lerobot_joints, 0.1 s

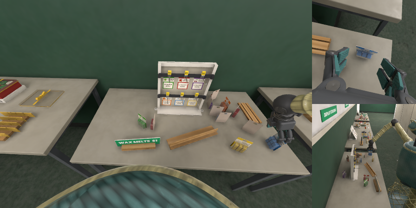R joints 131 27 24 107 -87 -57 128, 764 -327 129, 19 -41 -89, -90 -43 0, 87. Torso joints 556. Base. Head 33 45. Camera 119 44 687, 59 39 -71, 55 -84 0
{"j1.pos": 131.2, "j2.pos": 27.5, "j3.pos": 23.6, "j4.pos": 107.5, "j5.pos": -87.2, "j6.pos": -57.1, "j7.pos": 128.0, "grip.pos": 78, "t1.pos": 556.0, "forward.pos": 0.0, "left.pos": 0.0, "turn_left.pos": 0.0, "pan.pos": 33.3, "tilt.pos": 44.9}

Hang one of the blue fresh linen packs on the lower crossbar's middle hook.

{"j1.pos": 130.2, "j2.pos": 27.6, "j3.pos": 23.1, "j4.pos": 106.9, "j5.pos": -87.8, "j6.pos": -56.5, "j7.pos": 128.5, "grip.pos": 78, "t1.pos": 556.4, "forward.pos": 0.0, "left.pos": 0.0, "turn_left.pos": 0.0, "pan.pos": 33.3, "tilt.pos": 44.8}
